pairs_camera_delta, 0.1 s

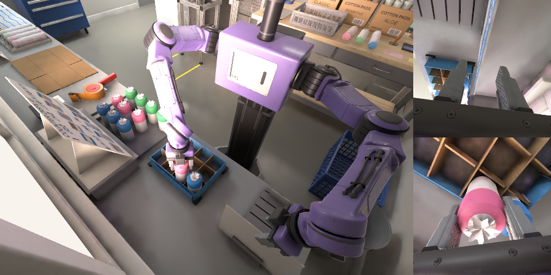R -97 109 779, -5 63 78, 99 -4 9, 60. L 153 237 511, -29 43 85, -64 58 -51, 45. Base. Camera 808, 5 -63 -77

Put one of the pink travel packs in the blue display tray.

R: position x=-1 y=+20 z=+26 rotation rx=-0.4 ry=-0.2 rz=+0.0 grip=-5 | L: position x=+0 y=+0 z=+0
